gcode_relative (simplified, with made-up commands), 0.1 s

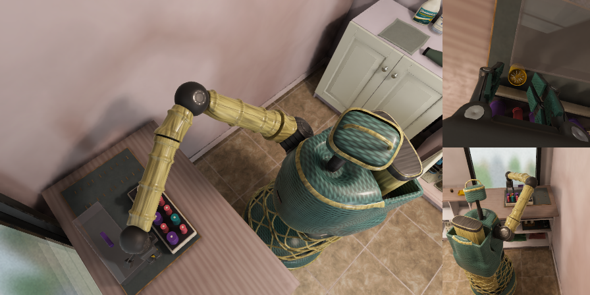R 760 85 80, -2 1 -100, 44 -90 -1, 58. Base. Camera 571 294 1212, -14 -45 -88, -97 25 3

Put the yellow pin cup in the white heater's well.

G91 G1 X0.3 Y-0.5 Z-2.0 A-0.1 B-0.3 C0.0 S57.5
